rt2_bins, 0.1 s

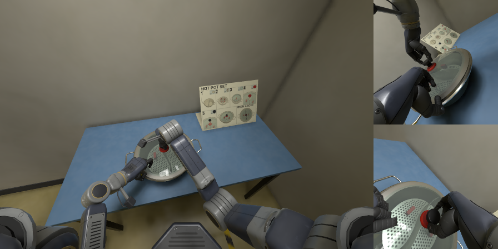R 493 120 936, -1 0 -100, 89 45 -1, 21, tips 15 21 124, 15 71 126, 6 44 66, -10 40 59, -21 39 53. L 382 184 880, 32 -19 -93, -79 48 -37, 15, tips 18 -24 105, 18 -64 108, 6 -43 74, -10 -40 66, -22 -39 59. Base. Head 0 47. Camera 111 0 1490, 68 0 -73, 0 -100 0

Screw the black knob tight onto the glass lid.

0 128 128 128 126 128 85 237 128 128 128 128 128 129 128 128 127 128 128 128 128 129 127 128 128 128 128 128 128 205 128 128 128 128 128 128 128 128 128 128 128 128 128 128 128 128 128 128 128 128
